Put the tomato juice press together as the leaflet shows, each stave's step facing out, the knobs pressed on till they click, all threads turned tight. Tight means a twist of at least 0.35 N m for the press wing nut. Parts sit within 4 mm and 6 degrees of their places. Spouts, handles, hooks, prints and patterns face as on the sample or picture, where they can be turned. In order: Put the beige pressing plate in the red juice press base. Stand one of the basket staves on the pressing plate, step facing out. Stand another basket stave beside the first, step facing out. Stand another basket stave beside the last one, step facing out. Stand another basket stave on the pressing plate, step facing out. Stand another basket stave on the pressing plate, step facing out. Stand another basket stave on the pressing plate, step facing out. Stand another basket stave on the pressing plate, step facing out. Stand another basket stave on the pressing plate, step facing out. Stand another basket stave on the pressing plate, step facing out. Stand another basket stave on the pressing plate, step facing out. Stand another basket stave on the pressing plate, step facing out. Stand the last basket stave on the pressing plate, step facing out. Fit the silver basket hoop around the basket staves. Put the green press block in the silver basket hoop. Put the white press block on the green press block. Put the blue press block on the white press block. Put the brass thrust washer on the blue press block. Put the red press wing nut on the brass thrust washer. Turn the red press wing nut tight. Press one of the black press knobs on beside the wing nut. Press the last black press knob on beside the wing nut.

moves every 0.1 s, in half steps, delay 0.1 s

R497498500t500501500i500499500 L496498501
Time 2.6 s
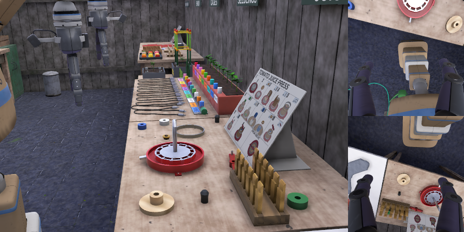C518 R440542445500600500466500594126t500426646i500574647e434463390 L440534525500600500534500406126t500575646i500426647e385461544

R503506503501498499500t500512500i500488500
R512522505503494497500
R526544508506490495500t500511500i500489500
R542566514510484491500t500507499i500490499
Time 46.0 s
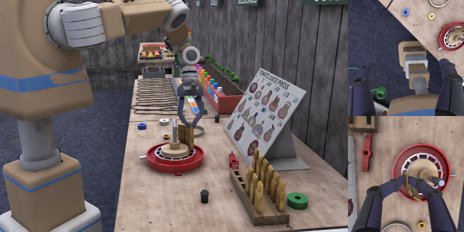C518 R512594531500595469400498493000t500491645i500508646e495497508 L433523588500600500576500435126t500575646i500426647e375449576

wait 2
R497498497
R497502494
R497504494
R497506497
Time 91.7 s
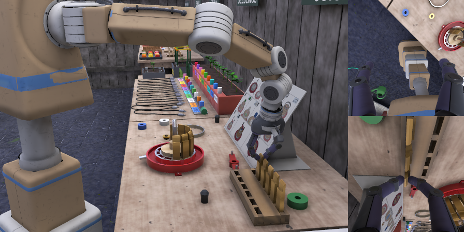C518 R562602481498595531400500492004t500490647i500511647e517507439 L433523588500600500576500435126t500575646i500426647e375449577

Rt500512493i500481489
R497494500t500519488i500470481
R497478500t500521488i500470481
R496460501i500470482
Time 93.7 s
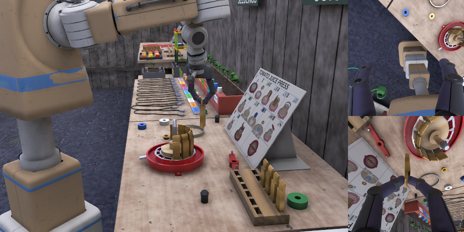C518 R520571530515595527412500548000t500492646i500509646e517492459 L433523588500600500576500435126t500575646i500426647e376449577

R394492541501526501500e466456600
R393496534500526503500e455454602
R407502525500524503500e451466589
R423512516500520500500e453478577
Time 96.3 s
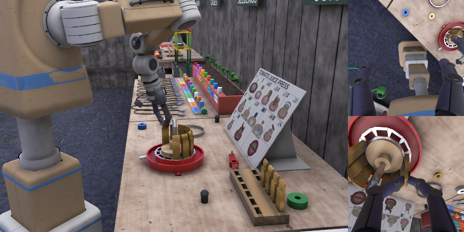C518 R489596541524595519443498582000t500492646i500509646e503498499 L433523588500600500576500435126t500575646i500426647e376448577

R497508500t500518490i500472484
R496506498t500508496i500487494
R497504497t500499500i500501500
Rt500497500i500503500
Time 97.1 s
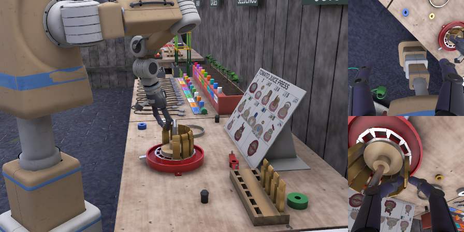C518 R488599541524595519443498582009t500487646i500513646e503500499 L433523588500600500576500435126t500575646i500426647e376448577

hold
R499492499
R499476499
R497458497500498500500t500499500i500501500
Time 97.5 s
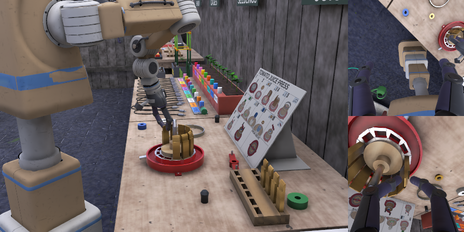C518 R489598541524595519443498582015t500484646i500516647e503500499 L433523588500600500576500435126t500575646i500426647e376448577

R499440496500492500500
R506430492497488500500
R517436482497484500500
R528452472499484501500
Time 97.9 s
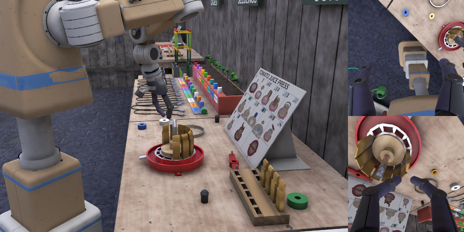C518 R490586540523595520437499578017t500483646i500516647e505492496 L433523588500600500576500435126t500575646i500426647e376448577

R540472458499482501500
R552490448499480501500
R569498433497474500500
R576504423497472500500
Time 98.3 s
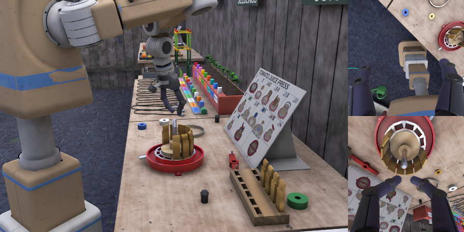C518 R500581530519596522426499568017t500483646i500516647e512488480 L433523588500600500576500435126t500575646i500426647e376448577

R581506419497470500500e524516368
R582506421497470500500e509514376
R582504421500468500500e498522381
R581504419500468500500e490534388
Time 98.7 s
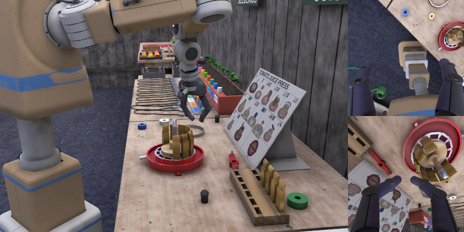C518 R518583513513596524413499549017t500483646i500516647e517491451 L433523588500600500576500435126t500575646i500426647e376449577

R579506421499470499500e486532413
R581506419499470499500
R582506421500468497500
R582506421500468497500
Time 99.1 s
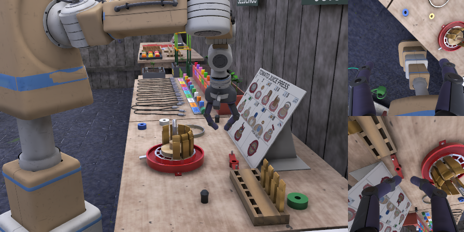C518 R536585496506596527404498528017t500483646i500516647e514498430 L433523588500600500576500435126t500575646i500426647e375448577

R579504421502470496500
R578504422503470497500
R570506431501472499500
R558512445500476497500
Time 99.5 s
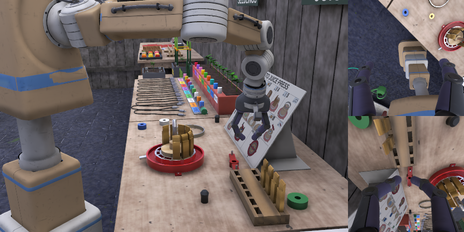C518 R553587479500595530400498506017t500483646i500516647e512500425 L433523588500600500576500435126t500575646i500426647e375449577

R542524460502480496500e515518532
R528534472502486496500
R514540482500492497500
R503532492
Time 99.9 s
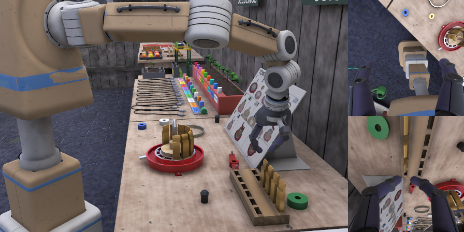C518 R562593470497595531400500493017t500483646i500516647e515503431 L433523588500600500576500435126t500575646i500426647e375449577

R497514497
hold
R496496501
hold
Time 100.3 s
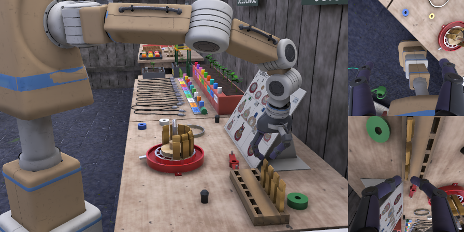C518 R563597470498595531400500492017t500483646i500516647e515505432 L433523588500600500576500435126t500575646i500426647e375449577

hold
hold
R494496500
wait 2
R496506501
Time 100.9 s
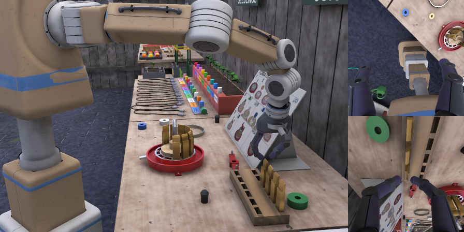C518 R562597470498595531400500492017t500483646i500516647e515505432 L433523588500600500576500435126t500575646i500426647e375449577

R494516503t500505500i500494500
R494522503
R496520501500498500500
R496510501t500505500i500494500
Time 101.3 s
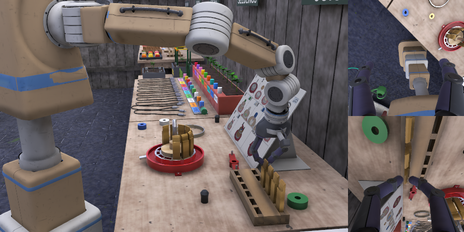C518 R562601470497595531400500492008t500487646i500512647e515507433 L433523588500600500576500435126t500575646i500426647e375449577

Rt500505500i500494500
Ri500494500
Rt500504498i500492496
Rt500512493i500481489
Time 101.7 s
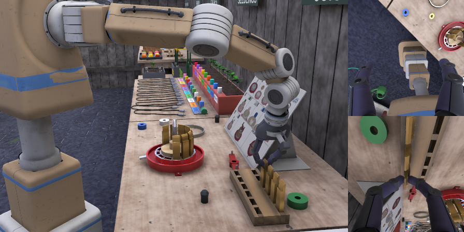C518 R562602471497595531400500491003t500490647i500509648e515508434 L433523588500600500576500435126t500575646i500426647e375449577

Rt500519489i500471482
R497494500t500520488i500470481
R496478498t500520489
R494460500
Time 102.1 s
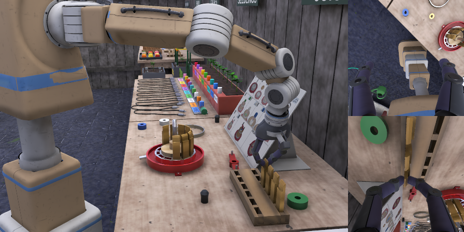C518 R562602471497595531400500491000t500491645i500508646e516508434 L433523588500600500576500435126t500575646i500426647e375449577

R490444504500502500500
R484434509500504500500
R469440520500506500500
R452452533500506500500
